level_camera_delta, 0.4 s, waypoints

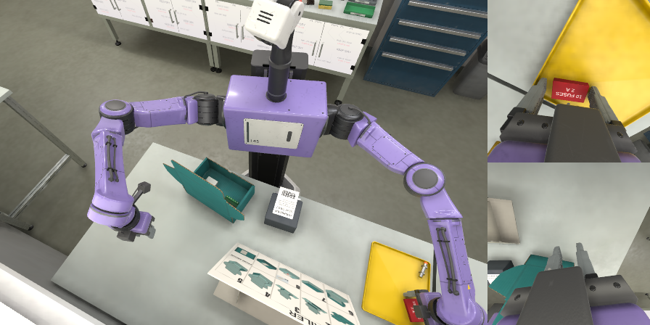R -307 714 193, -2 100 0, -99 -2 14, 30. L 529 939 -7, 0 100 0, -1 0 100, 83. Base. Camera 958, -2 86 51, 100 2 0

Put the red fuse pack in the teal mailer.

R500501500498499500500 L500501500500500500484 B500500499
